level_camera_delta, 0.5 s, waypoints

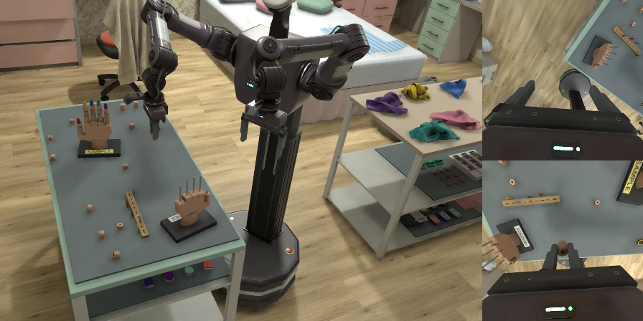R -220 879 1331, 0 100 0, -43 0 90, 20. L 129 713 1064, 0 100 0, -82 0 57, 110. Base. Camera 1978, 6 59 81, 99 -10 0

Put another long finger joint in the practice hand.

R502499499500500500480 L503500499500500500500 B508607610
